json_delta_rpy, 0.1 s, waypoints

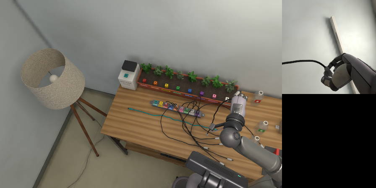R 400 -45 1542, 67 -28 -68, 74 18 65, 2, tips 15 28 90, 15 48 91, 6 38 53, -8 37 47. Base. Camera -76 79 2460, 38 27 -89, 32 -94 -15

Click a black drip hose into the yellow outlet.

{"arm": {"position": {"x": -1.1, "y": -0.3, "z": 1.0}, "rotation": {"roll": -0.1, "pitch": -0.3, "yaw": -0.2}, "grip": 0.01, "thumb": {"thumb_x": 0.2, "thumb_y": 5.9, "thumb_z": -2.6}, "index": {"index_x": 1.0, "index_y": -6.0, "index_z": -3.2}, "middle": {"middle_x": 0.0, "middle_y": -0.7, "middle_z": 0.5}, "ring": {"ring_x": 0.0, "ring_y": -0.9, "ring_z": -0.1}}, "base": {"forward": 0.1, "left": -0.3, "turn_left": 0.0}}
